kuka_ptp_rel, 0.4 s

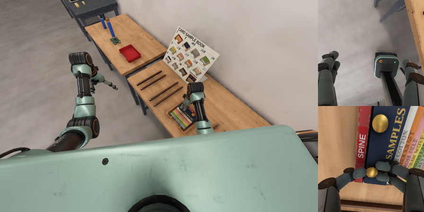R joints 2 1 100 1 -102 -132, 427 -241 899, 0 0 -100, -67 74 0, 17, tips 0 -17 130, 12 17 131, -12 16 131. L joints 31 10 81 9 -112 88, 566 305 1021, 0 0 -100, 0 -100 0, 126, tips 0 75 145, 12 -74 147, -12 -74 147. Torso joints 869. Base. Camera 115 -7 1609, 44 -5 -90, -12 -99 0

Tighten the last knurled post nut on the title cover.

R: PTP_REL {A1 0.05, A2 0.12, A3 -0.15, A4 0.21, A5 0.04, A6 -15.05}
R: GRIP(0.0)
R: SET_thumb({thumb_x 0.0, thumb_y 7.5, thumb_z -4.9})
R: SET_index({index_x 0.0, index_y -4.0, index_z -3.6})
R: SET_middle({middle_x 0.0, middle_y -3.4, middle_z -3.5})
L: PTP_REL {A1 -0.06, A2 -0.02, A3 0.17, A4 -0.03, A5 -0.08, A6 0.03}
